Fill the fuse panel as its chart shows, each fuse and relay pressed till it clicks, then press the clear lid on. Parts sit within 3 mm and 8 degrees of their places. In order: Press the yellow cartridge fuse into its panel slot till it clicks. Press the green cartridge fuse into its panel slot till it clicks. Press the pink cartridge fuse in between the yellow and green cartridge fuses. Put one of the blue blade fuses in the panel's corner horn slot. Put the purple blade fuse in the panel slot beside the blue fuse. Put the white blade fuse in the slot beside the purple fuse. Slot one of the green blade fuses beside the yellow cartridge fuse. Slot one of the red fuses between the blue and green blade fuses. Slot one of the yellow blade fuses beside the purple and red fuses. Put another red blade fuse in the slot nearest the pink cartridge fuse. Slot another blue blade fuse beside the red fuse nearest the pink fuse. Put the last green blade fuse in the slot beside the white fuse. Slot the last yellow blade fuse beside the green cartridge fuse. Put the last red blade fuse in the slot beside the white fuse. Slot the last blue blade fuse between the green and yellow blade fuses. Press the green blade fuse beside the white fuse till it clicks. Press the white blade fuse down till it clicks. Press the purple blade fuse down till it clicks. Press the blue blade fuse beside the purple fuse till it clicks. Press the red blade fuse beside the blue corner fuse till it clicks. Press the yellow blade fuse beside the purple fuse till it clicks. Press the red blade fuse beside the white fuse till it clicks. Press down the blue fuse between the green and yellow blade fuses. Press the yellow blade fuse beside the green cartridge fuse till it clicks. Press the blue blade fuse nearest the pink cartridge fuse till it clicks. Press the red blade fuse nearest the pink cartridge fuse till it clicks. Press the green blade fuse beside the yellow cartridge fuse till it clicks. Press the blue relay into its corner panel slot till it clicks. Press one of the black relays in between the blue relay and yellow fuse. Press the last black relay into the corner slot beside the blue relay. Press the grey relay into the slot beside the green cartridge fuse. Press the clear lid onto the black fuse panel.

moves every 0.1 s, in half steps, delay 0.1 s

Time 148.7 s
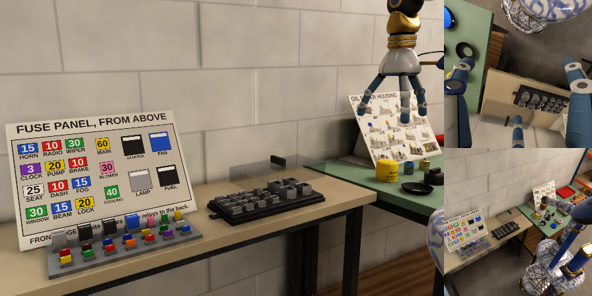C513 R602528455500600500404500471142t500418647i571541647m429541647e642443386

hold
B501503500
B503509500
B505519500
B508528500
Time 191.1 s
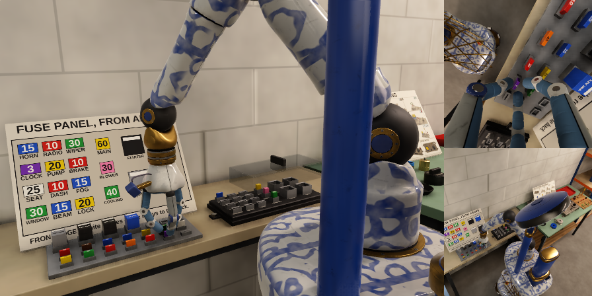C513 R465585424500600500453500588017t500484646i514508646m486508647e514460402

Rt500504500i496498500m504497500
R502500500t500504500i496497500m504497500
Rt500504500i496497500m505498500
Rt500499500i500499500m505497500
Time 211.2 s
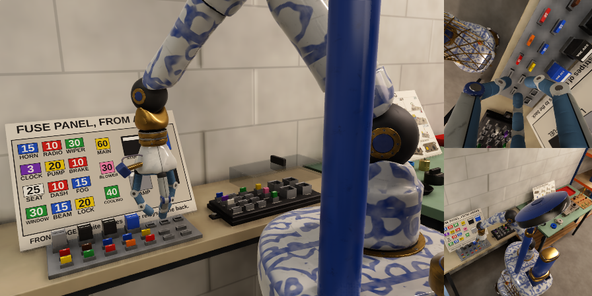C513 R460575424500600500453500588025t500479647i518510646m483510646e517457400

R480528476
R492524492
R500512498
hold
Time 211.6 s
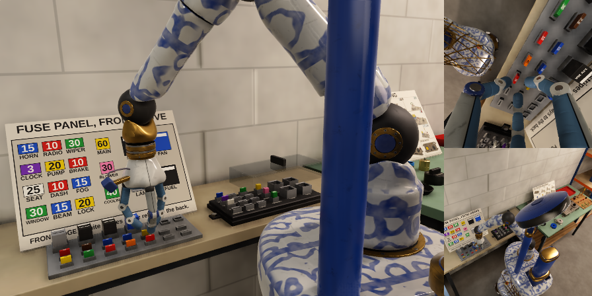C513 R456580419500600500453500588025t500479647i518510646m483510646e512461398

hold
hold
R500514502t500503500i498499500m502499500
R500526502t500505500i496498500m504498500
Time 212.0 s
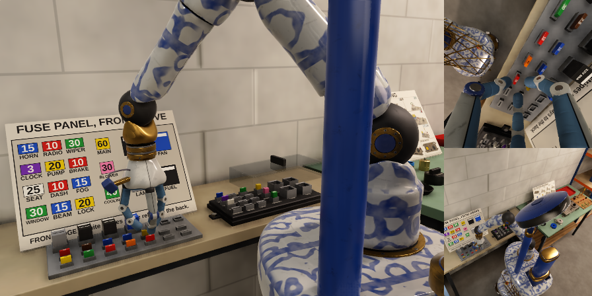C513 R456581419500600500453500588024t500480647i518510646m483510646e511461399

R500528500t500505500
R502520500t500505500i496498500m504498500
R502510500t500505500i496498500m504498500
Rt500505500i496498500m504498500
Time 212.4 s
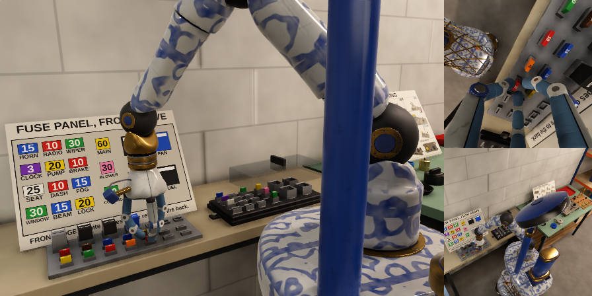C513 R456586419500600500453500588015t500486647i514508646m487508646e509463399

Rt500505500i496498500m504498500
Rt500501500i496497500m504497500
Rt500504497i495497497m504497497
Rt500510494i489493492m511493492
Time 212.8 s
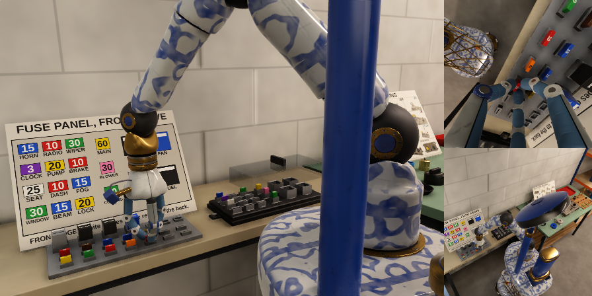C513 R456586419500600500453500588009t500488647i511507647m490507647e509463399

Rt500517491i483489488m517489488
Rt500517491i486489490
Ri488490491m513489491
R500496500m512489491
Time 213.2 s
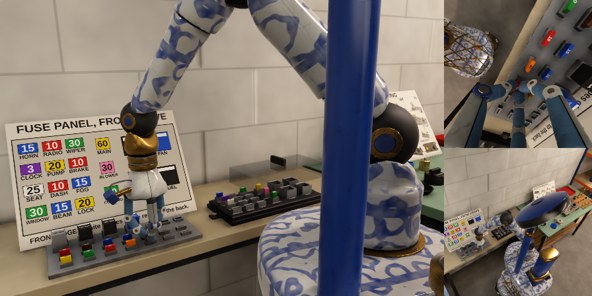C513 R456586419500600500453500588002t500490646i506505644m494505644e509463399

R500482500i489489491
R503464505m511489491
R518446523
R537440545
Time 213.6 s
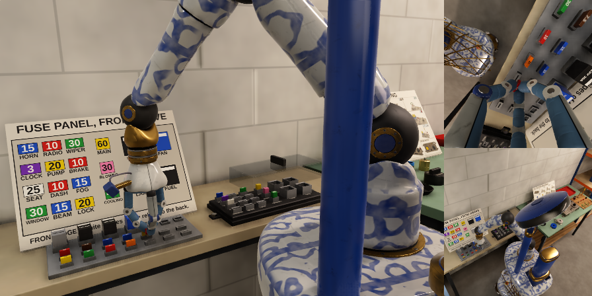C513 R458579421500600500453500588002t500490646i506505644m494505644e513460399

R557456567m511488491
R568478581
R570492590i490488492m510487491
R573498592
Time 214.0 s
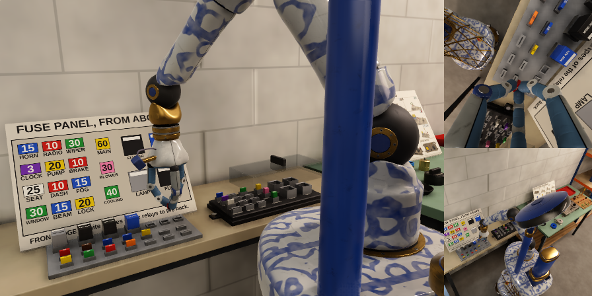C513 R469573435500600500453500588002t500490646i506505644m494505644e521456403

R572500590
R574500589
R572500590
R572500588t500517490i491488492m509487491e514506534
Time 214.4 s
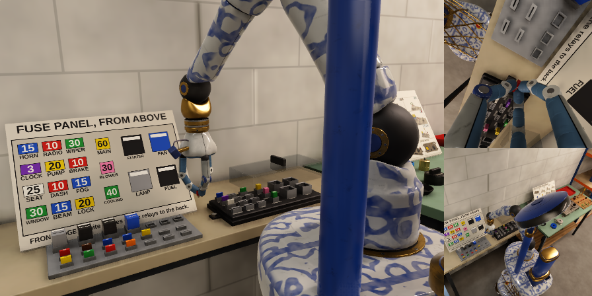C513 R484573454500600500453500588002t500489646i506505644m494505644e527455410

R569502584
R564506582t500516491i486491489m514490489
R555516569
R540524550
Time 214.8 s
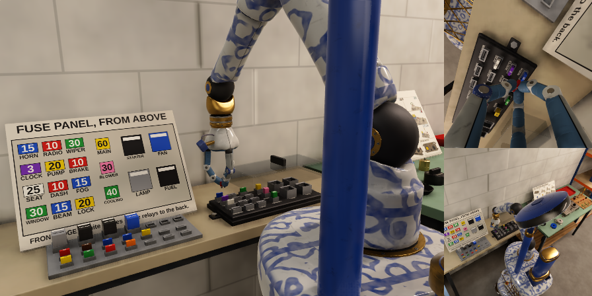C513 R498574472500600500453500588002t500490646i506505644m494505644e530457418

R522528526
R509524510
R500514500
hold
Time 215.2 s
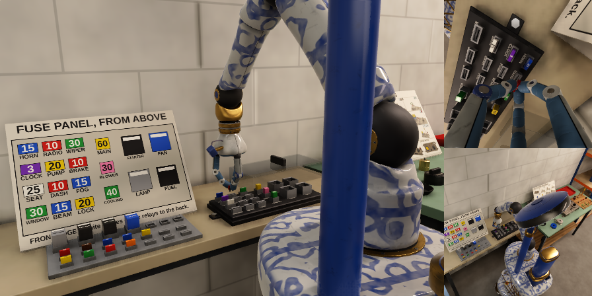C513 R502579477500600500453500588001t500490646i506505644m494505644e530460424

R500500500
hold
R500500500
R500506498
R500510498i487490490
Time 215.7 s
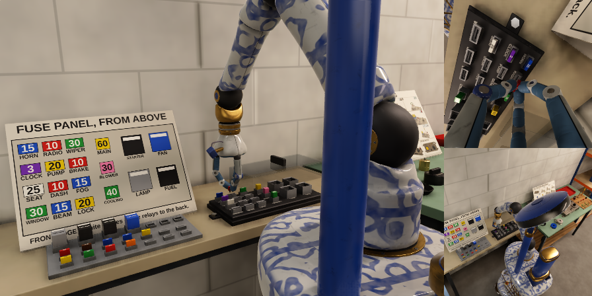C513 R502579477500600500453500588001t500490646i506505644m494505644e530460425

R502514500
R502514500
R500514500
R500514500
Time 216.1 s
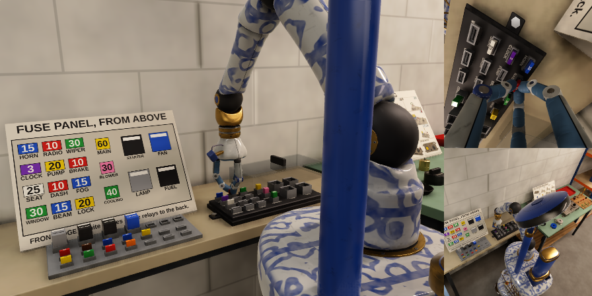C513 R502582477500600500453500588001t500490646i506505644m494505644e529461426

R500512500
hold
hold
R500506500t500508496i493495495m507495495
R500504500t500499500i499500500m501500500
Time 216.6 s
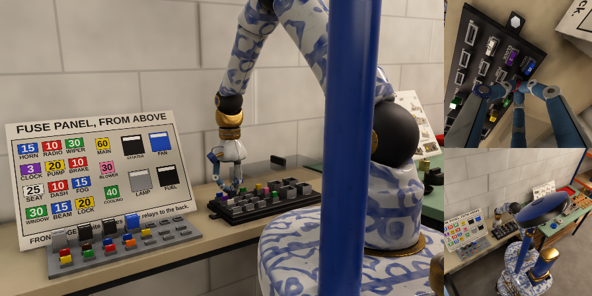C513 R502583477500600501453499588001t500490646i506505644m494505644e529461426

R500500500i501500500m499500500
R500494500t500499500i501500500m499500500
R500478500t500499500i502501500m498501500
R495464495t500498500i502501500m498501500
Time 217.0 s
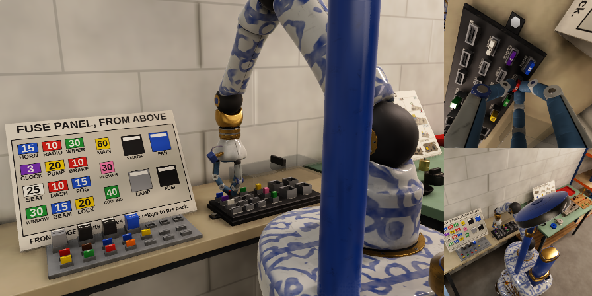C513 R502582477500600500453500588005t500488647i507507644m493507644e529461426

R476460475t500492500i508503501m492503501
R452464454i508503502m492503502
R436476435i507503502m493503502
R427488427i505502501m496502501
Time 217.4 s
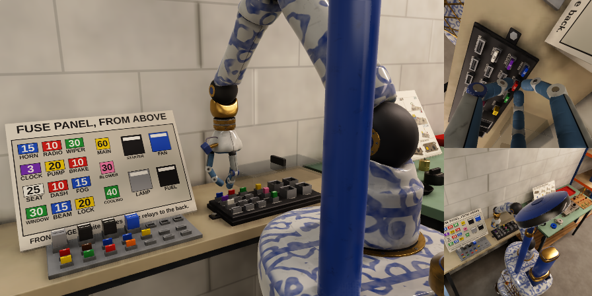C513 R496574470500600501453499588020t500480647i514509645m486509646e529457418

R422496422i503501501m497501501
R422498422
R422500422
R425500423
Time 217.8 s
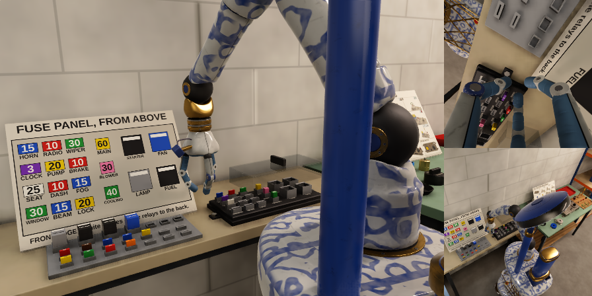C513 R482573456500600501453499588025t500479647i518511646m483511647e525456412

R425500423
R425500423
R425504425
R431510432
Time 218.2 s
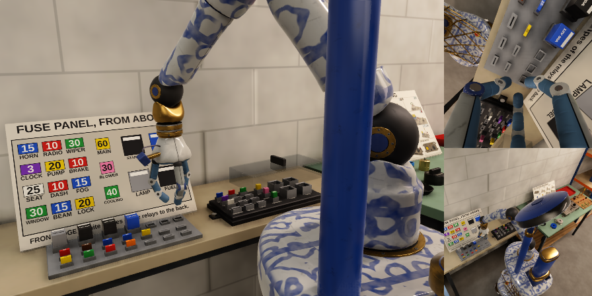C513 R466573439500600501453500588025t500479647i518511647m482511647e518458405

R446520445
R462526460
R479528478
R490522492
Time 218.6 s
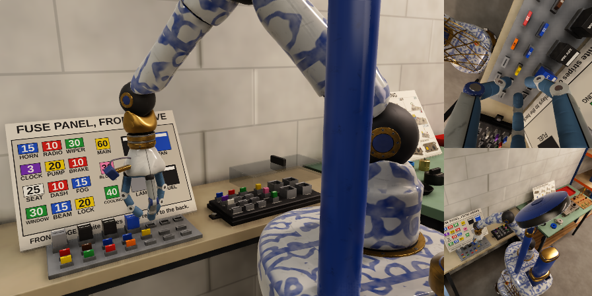C513 R453578427501600500453500588025t500479647i518511647m482511647e510463401

R498514499
R502504500
hold
hold
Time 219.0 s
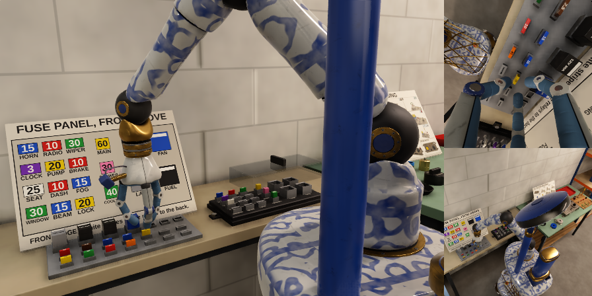C513 R453580426500600500453500588025t500479647i518511647m482511647e509463401

R500512500t500503500i498498500m503498500
R500526500t500505500i496497500m504497500
R500528500t500505500i496497500m505497500
R500520500t500505500i495497500m505497500
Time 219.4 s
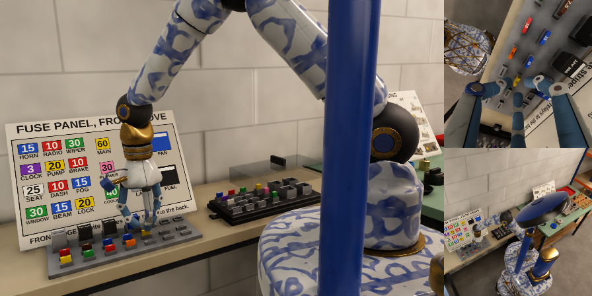C513 R453583426500600500453500588021t500482647i516509647m484509647e508465402

R500510500t500505500i495498500m505497500
Rt500505500i495498500m505497500
Rt500505500i495497500m505497500
Rt500499500i497498500m501499500
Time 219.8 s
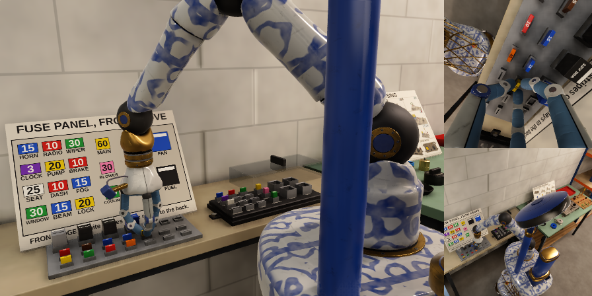C513 R453586426500600500453500588009t500488647i511507647m489506647e507466403

Rt500506497i492495495m508495495
Rt500512493i486491490m515490489
Rt500518490i482489487m519488486
Ri486490489m515489488
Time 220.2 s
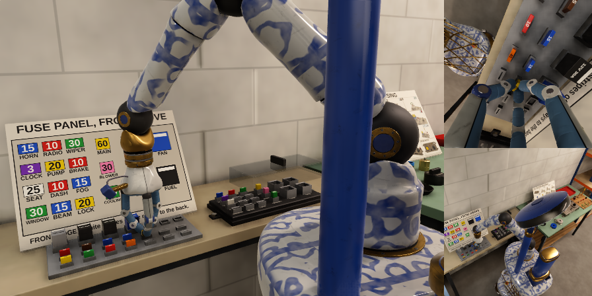C513 R453586426500600500453500588002t500489646i506505645m494505645e507466403

Ri484489488m515489489
R500496500m517489488
R500482500
R503464503
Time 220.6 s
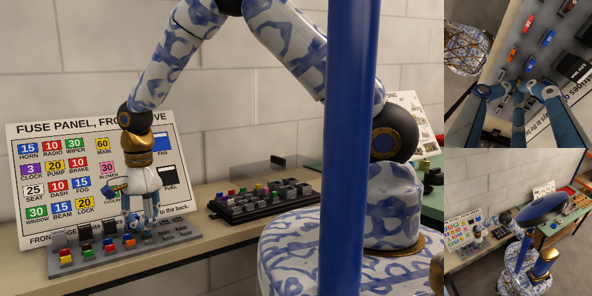C513 R453585426500600500453500588001t500489646i506505645m494505645e507466402

R520448516
R540442532
R561456551
R577476564
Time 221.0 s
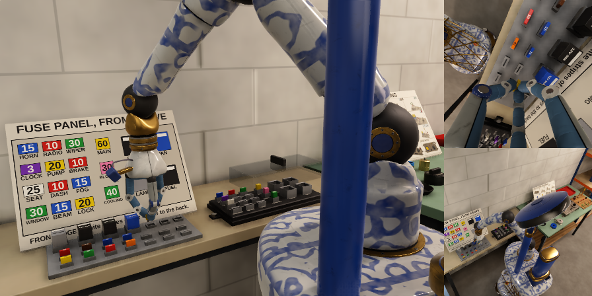C513 R457576429500600500453500588001t500489646i506505645m495505645e513460402

R586490570
R588496570
R586500568
R586500570
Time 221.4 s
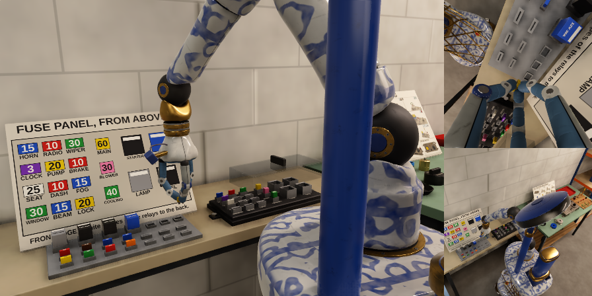C513 R473572444499600500453500588001t500489646i506505645m495505645e523455407

R586500570e528496522
R584500569e524498523
R581504567500500498500e523502528
R579508564
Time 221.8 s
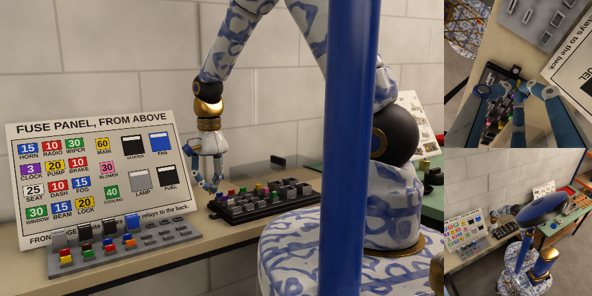C513 R491573458499600500453500588001t500489646i506505645m495505645e530454412

R563518551
R546524537
R523526519
R508524506
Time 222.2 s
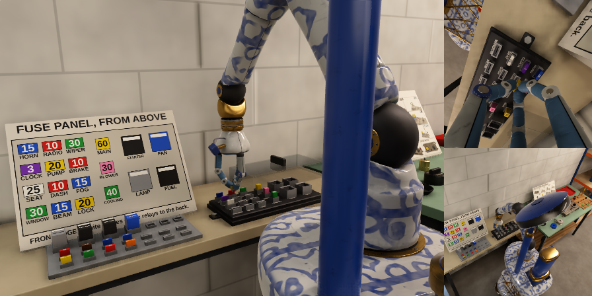C513 R505576470500600500453500588001t500489646i506505645m495505645e533456419

R500514500
hold
hold
R500502500
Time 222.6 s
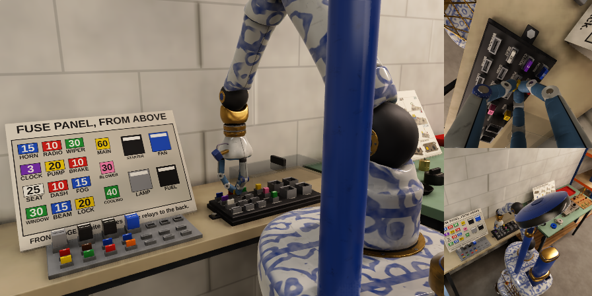C513 R506579471500600500453500588001t500489646i506505645m495505645e532457421

R500504502
R500506502
R500508502
R500510500
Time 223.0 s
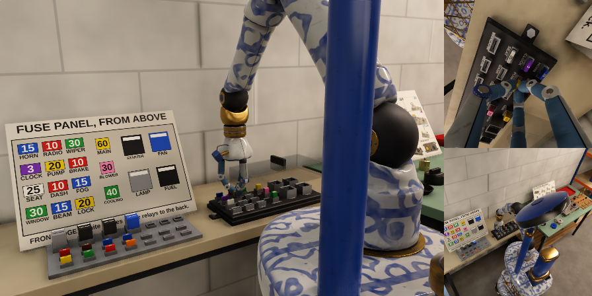C513 R506580471500600500453500588001t500489646i506505645m495505645e532458421

R500512500
R500514500
R500516502
hold
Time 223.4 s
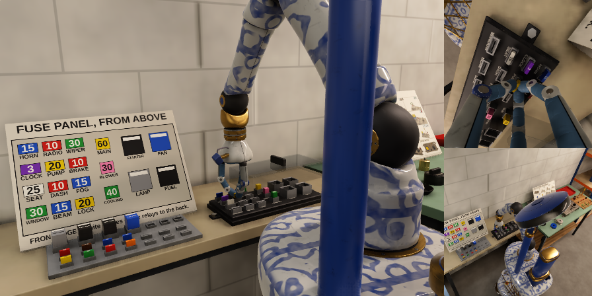C513 R506582471500600500453500588001t500489646i506505645m495505645e531458422

R500510500t500515492
hold
hold
R500506500t500512494i488492492m513491491
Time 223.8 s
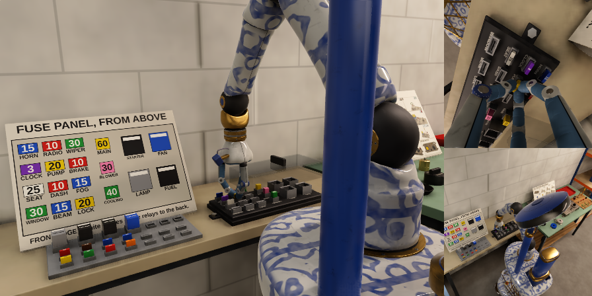C513 R506582471500600500453500588001t500489646i506505645m495505645e531459423

R500504500t500504498i496497497m504497497
R500500500t500499500i501500500m499500500
R500494500t500499500i501500500m499501500
R500480500t500499500i501501500m499501500
R495466495t500498500i502501500m498501500
R474460477t500495500i505502500m494503500
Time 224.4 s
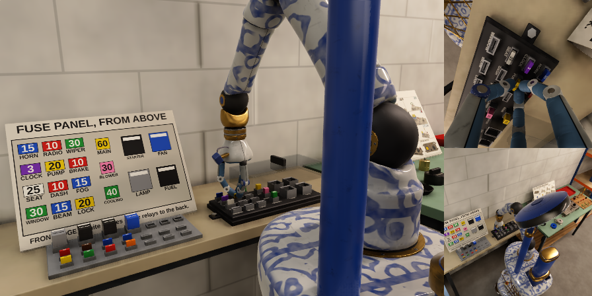C513 R506581471500600500453500588006t500487647i508506645m493506646e532458422

R453464458t500493500i508504501m491504501
R433476442i508504501m491503501
R425488433t500497500i506503501m494502501
R420496430i504501501
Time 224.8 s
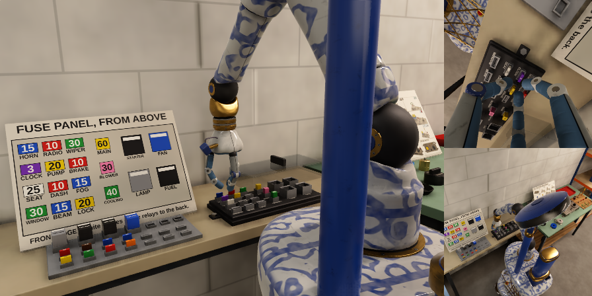C513 R497574463500600500453500588020t500481646i514509646m485509646e532455414

R420498430t500499500
R422500430
R422500428m499500500
R420500428
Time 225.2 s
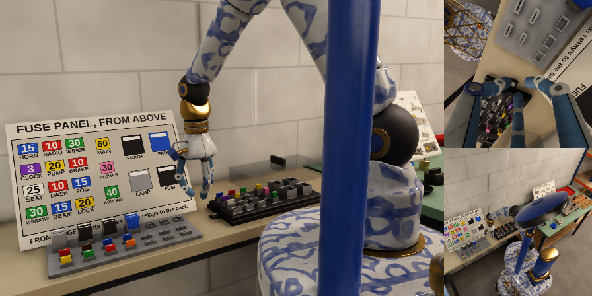C513 R480573448501600500453500588025t500479646i518510646m483510646e526455408

R420500428
R420500430
R420500428
R420500430
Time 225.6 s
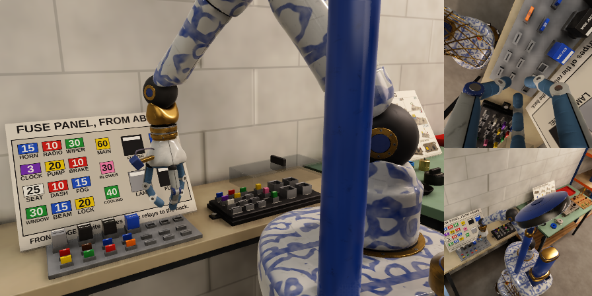C513 R461573431501600500453500588026t500479646i518510647m482510646e516458401

R420500430500500502500
R422504432e457524467
R430510436
R443520450
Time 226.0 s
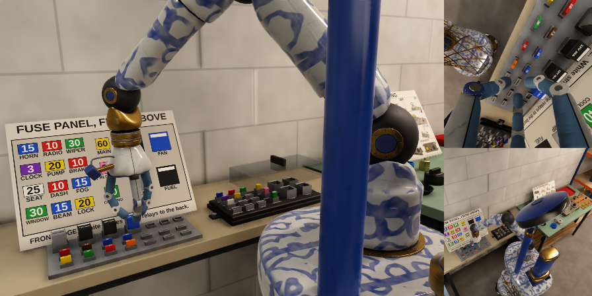C513 R445574416501600500453500588026t500479646i518510647m482510646e507464395

R459526464
R479526482
R492522494
R500512500
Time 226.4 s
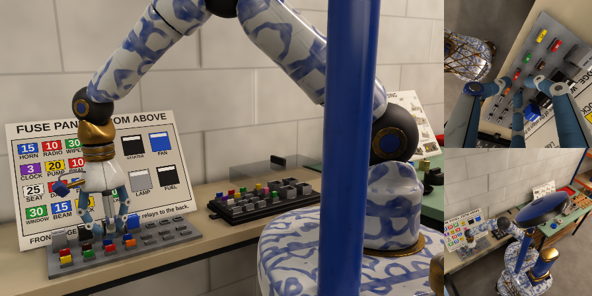C513 R438578409501600500453500588026t500479646i518510647m482510646e502468393

R500504500
hold
hold
R500512502t500503500i498499500m502499500
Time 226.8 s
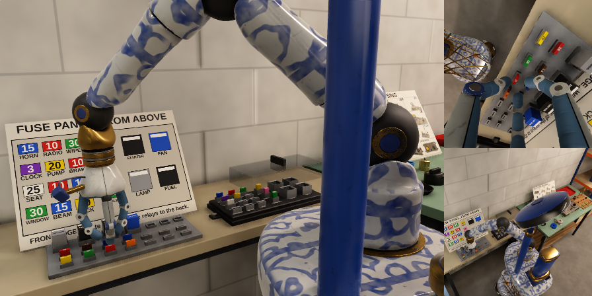C513 R438580409500600500453500588026t500479646i518510647m482510646e502469393

R502526500t500505500i496498500m504498500
R502528500m504498500
R502520500t500505500i496497500m504498500
R502510500t500505500i496497500m504498500
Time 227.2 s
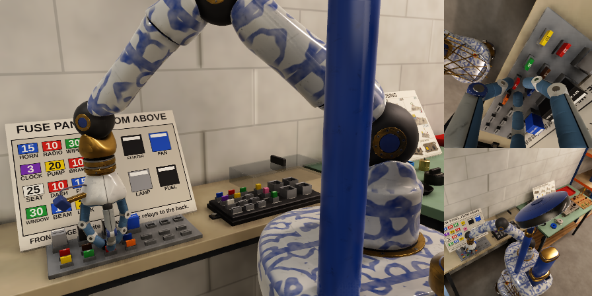C513 R438585409500600500453500588018t500484646i515509647m485509647e500470394

Rt500505500i496497500m504498500
Rt500505500i495498500m504497500
Rt500501500i495497500m505497500
Rt500504498i495497497m505497497
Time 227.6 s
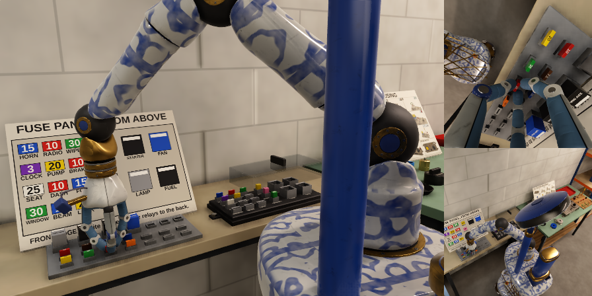C513 R438586409500600500453500588009t500488647i511507647m488507647e500471394

Rt500510494i489493492m512493492
Rt500516491i484490488m518489487
R500500500t500517490i486489489m514489489
Ri487489490m513489491
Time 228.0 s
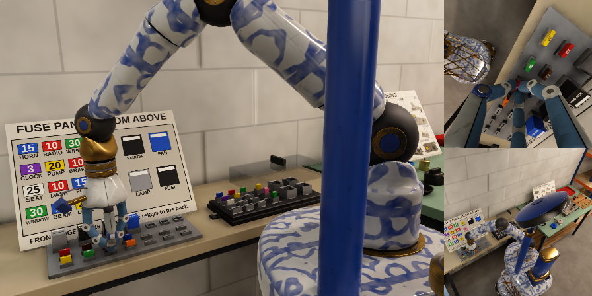C513 R438586409500600500453500588002t500489646i506505645m494505644e500471394

R500496500i487488490m512489491
R500484500i488488490
R503466503
R518448516
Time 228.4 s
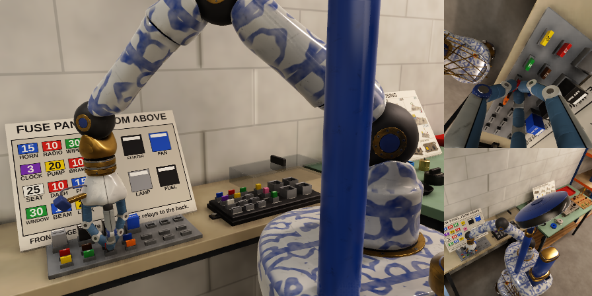C513 R438583409500600500453500588002t500489646i506505644m494505644e500470394

R536442531
R558454548i489487490m511488491
R574474561
R582488569
